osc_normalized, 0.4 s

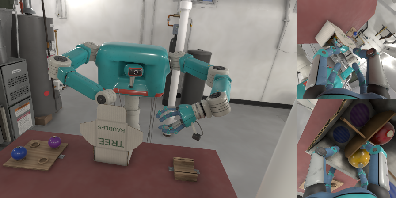R 493 -63 57, 9 -2 -100, 99 -6 9, 63, tips 0 -32 124, 45 0 123, 0 45 124, -50 0 124. L 578 182 232, -6 -87 -49, 100 -7 0, 46, tips 0 29 123, 29 0 123, 0 -30 123, -30 0 123. Base. Camera 1201 130 564, -93 -1 -36, -5 99 9

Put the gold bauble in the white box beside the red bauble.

[-0.010, -0.018, -0.058, -0.008, 0.025, 0.001, 0.06, 0.000, 0.000, 0.000, 0.000, 0.000, 0.000, 0.000, 0.000, 0.000, 0.000, 0.000, 0.000, 0.000, 0.000, 0.000, 0.000, 0.000, 0.000, 0.27, 0.000, 0.000, 0.000, 0.000, 0.000, 0.000, 0.000, 0.000, 0.000, 0.000, 0.000, 0.000, 0.000, 0.000, 0.000]
